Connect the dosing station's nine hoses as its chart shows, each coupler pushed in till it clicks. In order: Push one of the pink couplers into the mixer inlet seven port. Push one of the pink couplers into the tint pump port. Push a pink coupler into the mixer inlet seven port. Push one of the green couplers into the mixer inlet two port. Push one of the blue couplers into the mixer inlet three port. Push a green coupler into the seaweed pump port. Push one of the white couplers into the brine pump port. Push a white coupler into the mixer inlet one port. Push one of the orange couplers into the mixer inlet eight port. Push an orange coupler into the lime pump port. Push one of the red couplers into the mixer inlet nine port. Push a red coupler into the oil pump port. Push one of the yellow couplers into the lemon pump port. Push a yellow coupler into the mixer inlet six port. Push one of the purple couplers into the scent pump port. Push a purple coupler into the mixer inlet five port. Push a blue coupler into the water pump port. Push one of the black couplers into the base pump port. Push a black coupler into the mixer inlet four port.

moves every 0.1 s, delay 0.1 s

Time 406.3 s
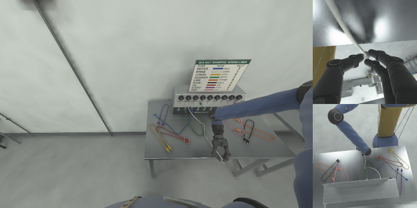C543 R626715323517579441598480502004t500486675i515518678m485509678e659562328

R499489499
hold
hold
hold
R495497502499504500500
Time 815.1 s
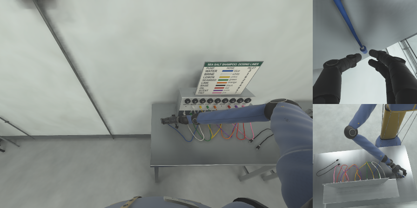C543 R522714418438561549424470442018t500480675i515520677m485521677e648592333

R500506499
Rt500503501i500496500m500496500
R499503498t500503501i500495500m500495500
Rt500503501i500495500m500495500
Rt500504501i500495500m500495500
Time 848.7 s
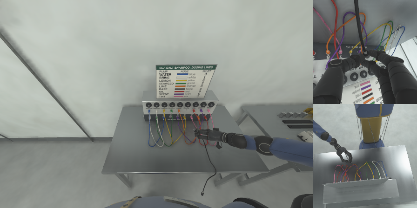C543 R581673360453561564412473462000t500489675i515519679m485498674e696563247

R489492527500519499500
R488492529500520499500
R488494530501519499500
R489495532501519499500
R491498536500518499500
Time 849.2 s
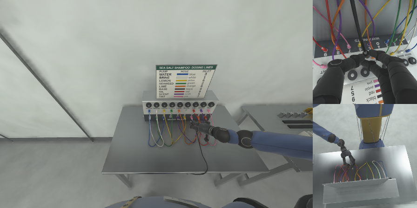C543 R576670375478561576404473494000t500489675i515519679m485498674e692572266

R492501538500517499500e481515549
R494503537501514499500e481512544
R496506534500511499500
R498508531500508499500
R500508527500506499500
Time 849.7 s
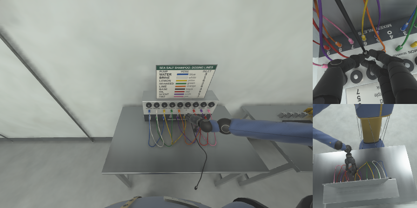C543 R575673397499562579406474520000t500489675i515519678m485498674e681581292

R500506519t500519491i500477491m500490495
R500503512500502499500t500520490i500477490m500489494
R499501506t500519491i500477491m500490495
R498499501500501500500t500514494i500482493m500494497
Rt500508496i500486495m500498499
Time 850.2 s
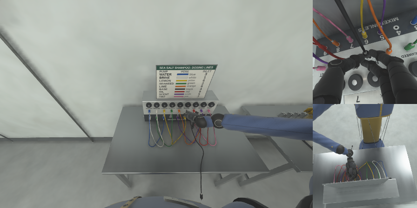C543 R575676403503562579406474523000t500489675i515519679m485498674e678584297

Rt500508497i500487496m500499500
Ri500487495m500498499
hold
hold
hold
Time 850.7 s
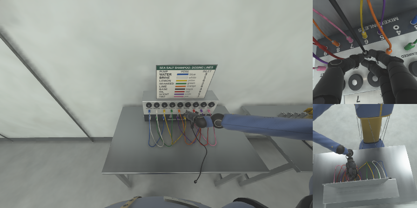C543 R575676403503562579406474523000t500488676i515518679m485499675e678584297

hold
hold
hold
hold
hold
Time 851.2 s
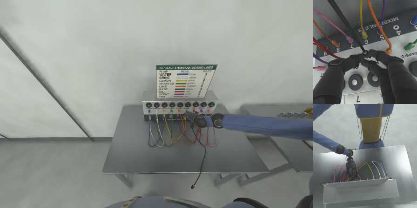C543 R575676403503562579406474523000t500488676i515518679m485499675e678584297

hold
hold
hold
hold
hold
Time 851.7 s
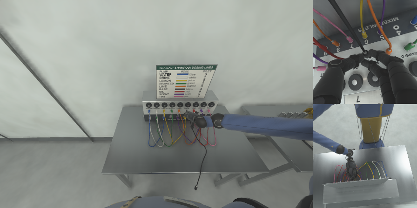C543 R575676403503562579406474523000t500488676i515518679m485499675e678584297

hold
hold
hold
hold
hold
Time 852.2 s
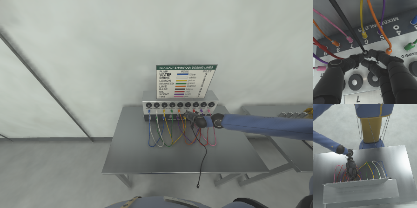C543 R575676403503562579406474523000t500488676i515518679m485499675e678584297

hold
hold
hold
hold
hold
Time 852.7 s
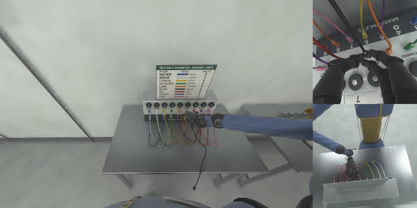C543 R575676403503562579406474523000t500488676i515518679m485499675e678584297

hold
hold
hold
hold
hold
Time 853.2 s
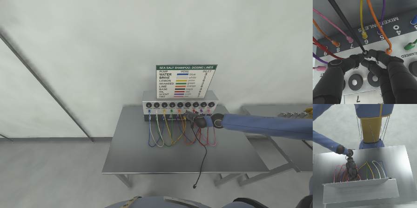C543 R575676403503562579406474523000t500488676i515518679m485499675e678584297

R499499501
R498499502
R497498503
R497498504499500500500
R497498504e498496505
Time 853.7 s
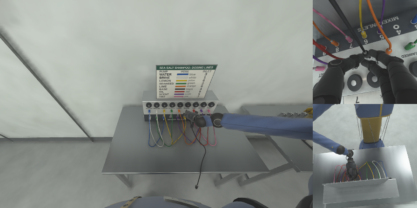C543 R575676404503562579406474523000t500488676i515518679m485499675e678584298

R497499503
R497499503
R497498503499500500500
R497498504
R497498504
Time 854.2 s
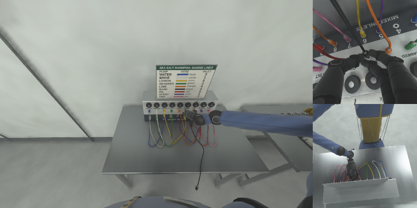C543 R574676407502563578406474524000t500488676i515518679m485499675e676583300

R498499504
R499498504
R499498503
R499498503
R499498504
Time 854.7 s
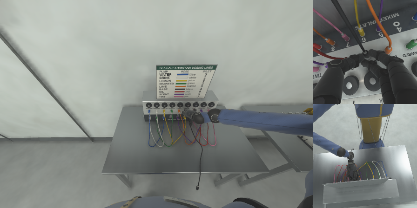C543 R574676409502563578406474524000t500488676i515518679m485499675e675584302

R498498504
R498498503
R498498504t500511495i500487495m500496498
R498498504t500514493i500485494m500494497
R499498505t500516492i500483494m500493496
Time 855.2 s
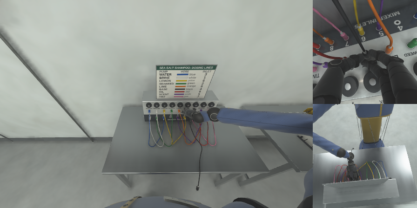C543 R574676412502563577406475524000t500488675i515518678m485498675e675584303

R499498505t500518491i500481493m500491495
R499498504t500521489i500479491m500489494
R499498503t500523488i500477490m500488493
hold
hold
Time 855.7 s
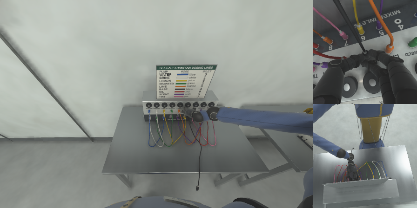C543 R574676413502563577406475524000t500489675i515518678m485497674e674584304

hold
hold
hold
hold
hold
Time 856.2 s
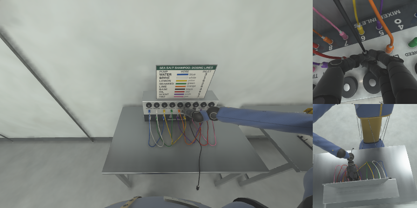C543 R574676413502563577406475524000t500489675i515518678m485497674e674584304

hold
Rt500518491i500481493m500491495
R499498501t500507497i500493498m500496498
R500499499t500499500i500501500m500501500
Rt500498500i500502500m500502500
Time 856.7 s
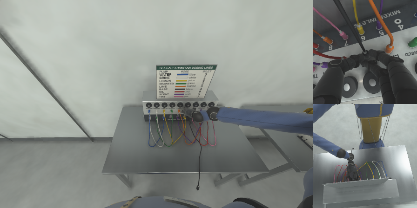C543 R574676413502563577406474524000t500488675i515518679m485498674e674584304

R499499498t500497500i500503500m500503500
R498499496t500496500i500503500m500504500
R497499494501501500500t500493501i500507500m500516502
R497499494502501500500t500493501i500504499m500519503
R497500494502500500500i500500499m500516503
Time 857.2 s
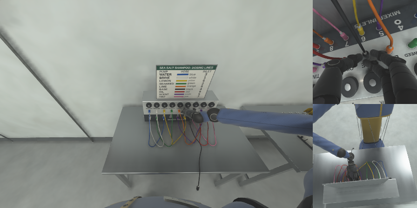C543 R573677411503563578407474524012t500481676i515525679m485508675e674584303

R497500495502500500500i500496500m500510502
R497500495502500499500
Rt500499500
R498499498501500500500
hold
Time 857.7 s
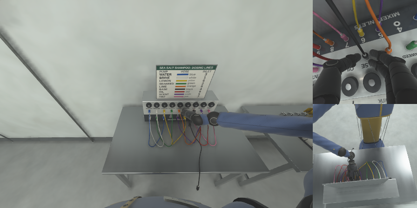C543 R573677409504560580406474524021t500477676i515522678m485521678e675586302

Rt500502500i500496499m500497500
Rt500504500i500494499m500496500
R499498499i500494500m500495500
Rt500504500i500496500m500495500
Rt500504500i500496500m500495500
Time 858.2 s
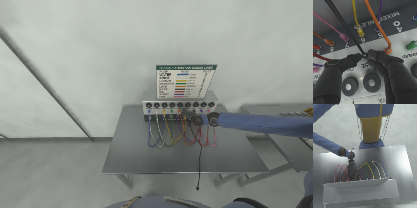C543 R573677409503560580406474524013t500481676i515516678m485517678e675586302

Rt500504500i500495500m500495500
Rt500504500i500495500m500495500
Rt500499500i500495500m500495500
Ri500495500m500500499
Rt500506498i500497498m500496498
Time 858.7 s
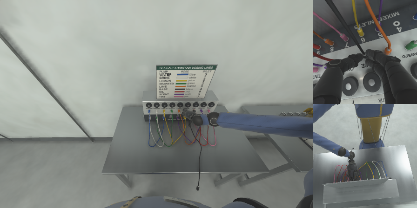C543 R573677409503560580406474524005t500483677i515511678m485512679e675586302

hold
hold
Rt500504499i500498499m500496499
R499499501
R498499504m500497499
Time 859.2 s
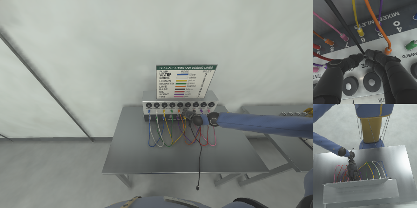C543 R573677409503560580406474524002t500485676i515510677m485511678e675586302

R498499505m500497499e499497504
R499499507
R499499508
R499499509
R499499511
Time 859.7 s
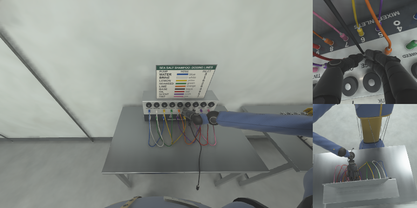C543 R573677411503561580406474524002t500485676i515509677m485510677e674585304

R499499512
hold
hold
R499500508
hold
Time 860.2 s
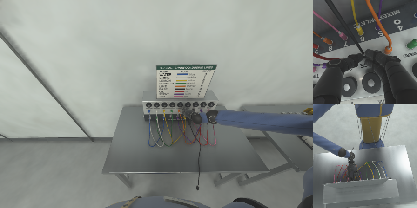C543 R573677413503561579406474524003t500484676i515509677m485510677e674585305

hold
hold
hold
hold
hold
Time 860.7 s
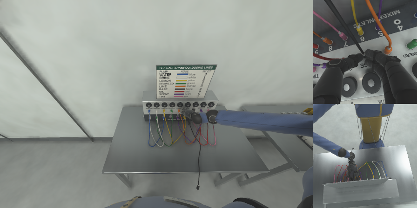C543 R573677413504561579406474524003t500484676i515509677m485510677e674585306

hold
hold
hold
hold
hold
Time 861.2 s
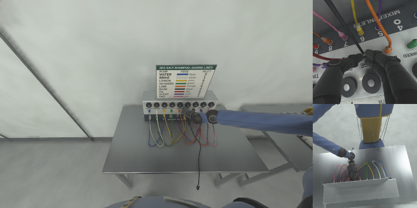C543 R573677413504561579406474524003t500484676i515509677m485510677e674585306

hold
hold
hold
R499500505t500503499i500499500m500499500
R499500502t500501500i500499500m500499500
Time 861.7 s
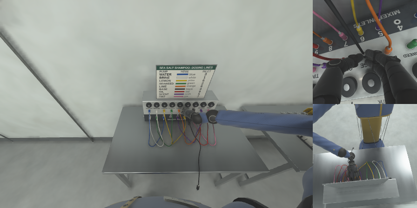C543 R573677413504561579406474524003t500484676i515509677m485510677e674585305

R499500501t500499500i500501500m500501500
R499500500t500497500i500503500m500503500
R499500498t500496500i500505500m500504500
R499499497t500493500i500510500m500509500
R499497493t500489500i500515501m500511500
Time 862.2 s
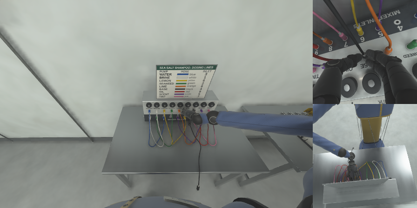C543 R573677411504560580406474524009t500481676i515513677m485513677e674585303

R498496489t500493500i500510501
R498495484t500498501m500506501
R499492480t500500501i500502501m500504501
R500485476500499500500e511490485
R501479473499497500500e514484481
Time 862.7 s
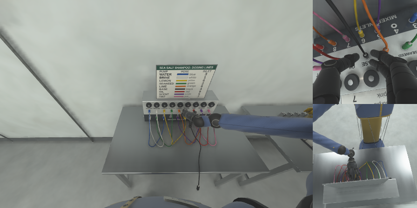C543 R573674404503560580406474523028t500473677i515524678m485524678e676585300

R501478469497493500500i500501500e518481473
R504479466496489500500e522477464
R507482465495486500500
R508486465493484499500
R509488469493483499500
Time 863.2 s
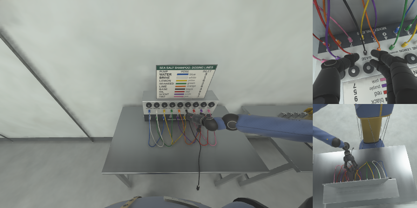C543 R575664385487566574403476505029t500473677i515526678m485525678e688572280

R509492471493483499500
R509494473493483498500
R509494473493482498500
R509496473493482498500
R509497472493483497500
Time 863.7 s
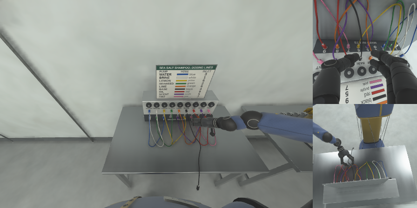C543 R579661371470574560405478480029t500473677i515526678m485525678e693565264

R509498472493483497500
R509499473494482496500
R510501473494482496500
R510502473494483496500
R509503473495483495500
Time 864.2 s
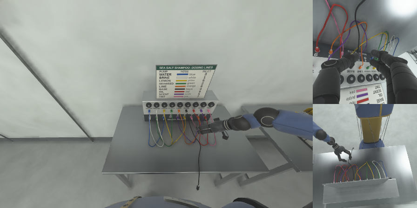C543 R584662356459582541414480453029t500473677i515526678m485525678e695560252

R509504472495483494500
R509504472495483494500
R509505472495482494500
R509506472496482494500
R509505474496483494500
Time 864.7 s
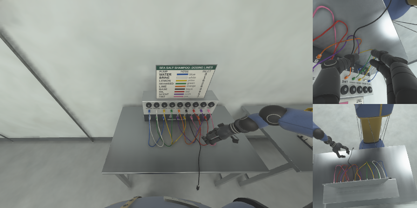C543 R589665339458589519434484427029t500473677i515526678m485525678e696558247

R507503478497487495500
R505502484498490496500
R502501491
R500500497499498499500
hold
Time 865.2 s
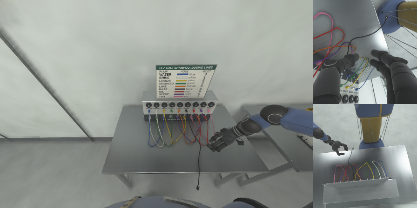C543 R592667332460591510444485418029t500473677i515526678m485525678e696558247

hold
hold
R498498499 B497508500
B491521500
B485534500
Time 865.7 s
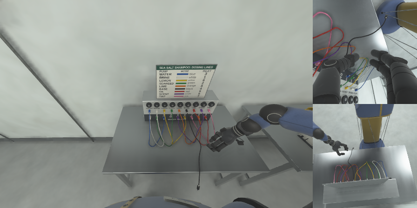C543 R591667331460591510445484418029t500473677i515526678m485525678e695558247

B481544500
B479550499
B479550499
B481546500
B484537500
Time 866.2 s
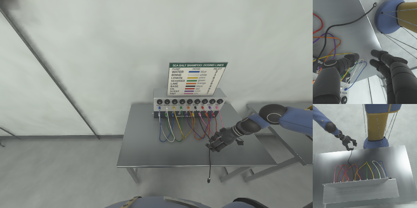C543 R592666332461591510445485418029t500473677i515526678m485525678e700558250

B489524500
hold
R502500500
hold
hold
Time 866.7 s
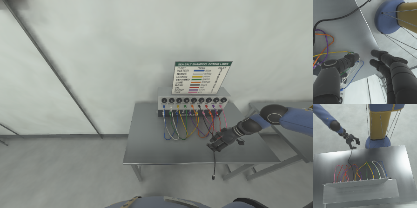C543 R593667332460591510445485418029t500473677i515526678m485525678e696558247

hold
hold
hold
hold
R500500499500499500500
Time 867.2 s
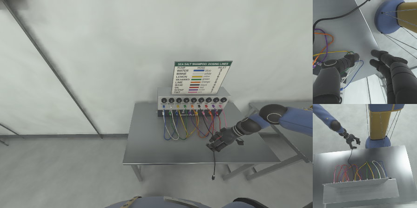C543 R592667332460591510445485418029t500473677i515526678m485525678e696558248

R501502496500496499500
R503504492499492497500
R505507489499488495500
R506510487499485494500
R506511485499483493500
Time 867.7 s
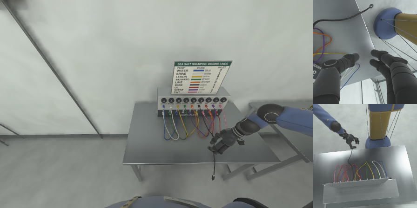C543 R594670328464593504456486411029t500473677i515526678m485525678e696559250

R507511485499483493500
R507512485500483493500
R507512484500483492500
R506511484501483492500
R506511485501483493500
